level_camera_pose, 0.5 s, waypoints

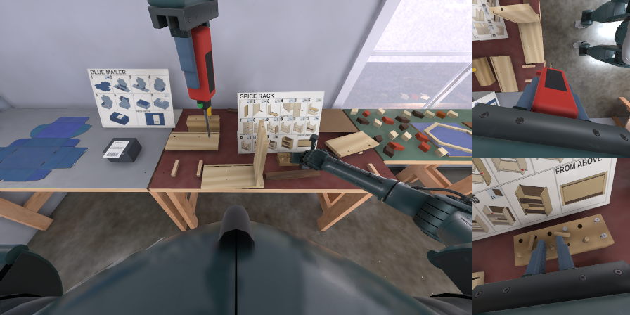R 289 568 506, 1 71 71, 100 0 -1, 19. L -67 115 299, -1 100 1, -28 0 -96, 42. Base. Head 0 49. Camera 1404, 0 75 66, 100 0 0
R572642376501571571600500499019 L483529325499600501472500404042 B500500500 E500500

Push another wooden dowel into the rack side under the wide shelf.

R572644376501571571600500499019 L483529325499600501472500404032
